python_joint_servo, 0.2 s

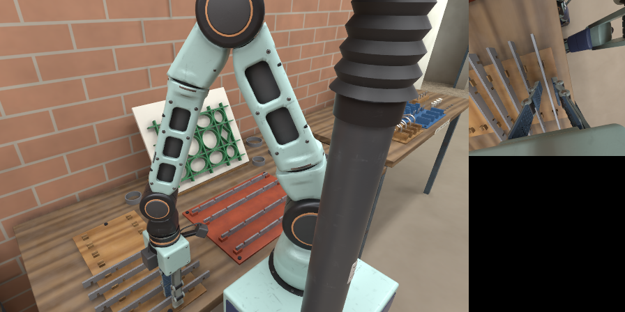R joints -33 20 10 143 -11 18 -38, 248 198 32, 0 1 -100, -100 0 0, 27. Torso joints 382. Base. Camera -186 391 650, 66 -59 -48, -67 -75 0
arm.servo_j([-0.575, 0.346, 0.173, 2.491, -0.187, 0.306, -0.657])
arm.gripper.move(0.027)
torso.move(0.382)
base.move(0.000, 0.000, 0.000)

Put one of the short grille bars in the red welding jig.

arm.servo_j([-0.574, 0.347, 0.173, 2.489, -0.187, 0.307, -0.657])
arm.gripper.move(0.000)
